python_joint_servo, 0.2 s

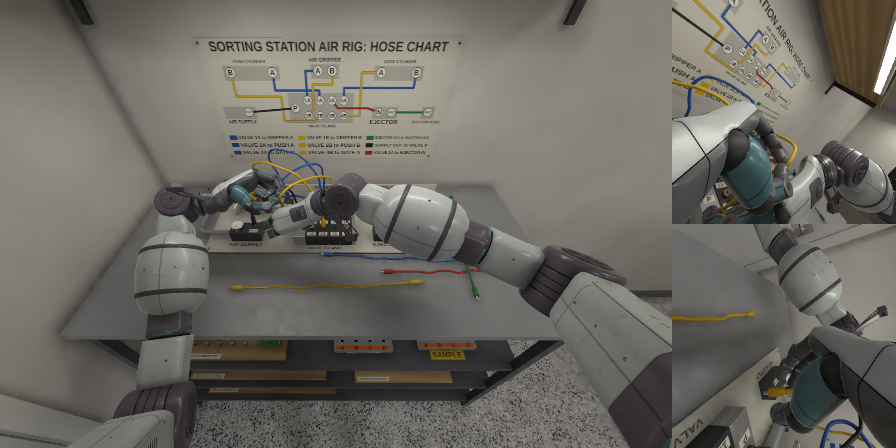R joints 63 29 -70 101 73 -41 -68, 658 146 118, 59 33 -74, -41 91 8, 35, tips 22 31 153, 34 85 155, 9 86 155. L joints 29 13 8 94 94 -83 10, 640 138 232, -33 -92 -20, -91 37 -20, 0, tips 24 -47 134, 28 -65 136, 9 -56 78. Torso joints 563. Base. Head 0 45. Camera 117 0 666, 71 0 -71, 0 -100 0
right.servo_j([1.106, 0.500, -1.225, 1.754, 1.276, -0.707, -1.180])
right.gripper.move(0.035)
right.move_thumb(0.022, 0.031, 0.153)
right.move_index(0.034, 0.085, 0.155)
right.move_middle(0.009, 0.086, 0.155)
left.servo_j([0.501, 0.225, 0.145, 1.639, 1.643, -1.455, 0.175])
left.gripper.move(0.000)
left.move_thumb(0.024, -0.047, 0.134)
left.move_index(0.028, -0.065, 0.136)
left.move_middle(0.009, -0.056, 0.078)
torso.move(0.563)
base.move(0.000, 0.000, 0.000)
head.move(-0.001, 0.785)

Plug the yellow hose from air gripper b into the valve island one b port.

right.servo_j([1.105, 0.494, -1.226, 1.742, 1.278, -0.703, -1.190])
right.move_thumb(0.022, 0.030, 0.153)
left.servo_j([0.501, 0.225, 0.146, 1.639, 1.644, -1.455, 0.174])
left.move_thumb(0.028, -0.071, 0.119)
left.move_index(0.033, -0.043, 0.120)
